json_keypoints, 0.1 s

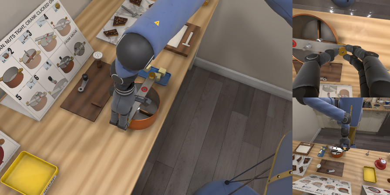R 698 103 114, 0 0 -100, -15 99 0, 14, tips 0 -18 176, 15 20 178, -15 16 177. Camera 467 454 901, 22 -49 -84, -86 -50 7
{"arm": {"points": [697.9, 102.8, 234.2, 700.5, 86.7, 114.1, 695.6, 120.0, 114.3], "thumb": [0.0, -18.1, 175.9], "index": [15.2, 19.8, 177.6], "middle": [-15.2, 16.2, 177.5]}}

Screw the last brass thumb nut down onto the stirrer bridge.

{"arm": {"points": [696.7, 103.6, 235.1, 694.2, 94.2, 115.1, 699.4, 114.1, 115.2], "thumb": [0.0, -0.7, 168.3], "index": [15.2, 6.5, 173.2], "middle": [-15.2, 2.8, 172.3]}}
